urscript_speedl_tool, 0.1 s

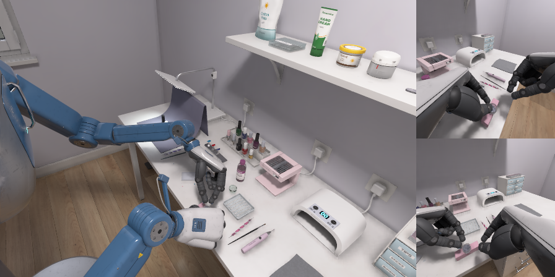R 21 683 503, 7 78 62, 99 0 -10, 0, tips 21 54 177, 23 78 178, 9 62 106, -14 57 94, -30 56 85. L 25 706 599, -6 79 -61, -100 0 10, 0, tips 21 -56 176, 23 -77 177, 9 -61 104, -14 -57 93, -30 -56 84. Camera 779, 2 59 81, 100 -3 0

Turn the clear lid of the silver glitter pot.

speedl(in_tool([0.041, -0.015, 0.085, 0.00, 0.00, 0.00]), a=5) # right
rq_move(255) # right
set_thumb([0.000, 0.000, 0.000]) # right
set_index([0.000, 0.000, 0.000]) # right
set_middle([0.000, 0.000, 0.000]) # right
set_ring([0.000, 0.000, 0.000]) # right
set_little([0.000, 0.000, 0.000]) # right
speedl(in_tool([0.000, 0.000, 0.000, 0.00, 0.00, 0.00]), a=5) # left
rq_move(255) # left
set_thumb([0.000, 0.000, 0.000]) # left
set_index([0.000, 0.000, 0.000]) # left
set_middle([0.000, 0.000, 0.000]) # left
set_ring([0.000, 0.000, 0.000]) # left
set_little([0.000, 0.000, 0.000]) # left
